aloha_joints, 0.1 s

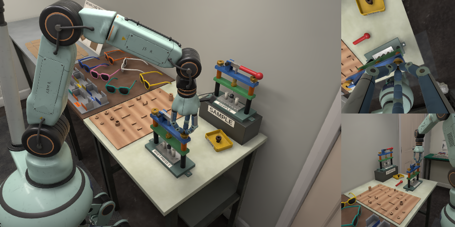R joints 37 6 102 7 64 107, 347 -249 207, 0 0 -100, -83 -56 0, 7, tips 0 -11 147, 10 5 147, -10 5 147. Torso joints 192. Base. Camera -127 -754 813, 50 61 -61, 78 -63 0
[0.638, 0.112, 1.776, 0.122, 1.114, 1.866, 0.05, 0.000, -0.011, 0.147, 0.010, 0.005, 0.147, -0.010, 0.005, 0.147, 0.192, 0.000, 0.000, 0.000]

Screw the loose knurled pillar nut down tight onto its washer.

[0.636, 0.112, 1.776, 0.119, 1.113, 1.355, 0.05, 0.000, -0.011, 0.147, 0.009, 0.005, 0.147, -0.010, 0.005, 0.147, 0.192, 0.000, 0.000, 0.000]
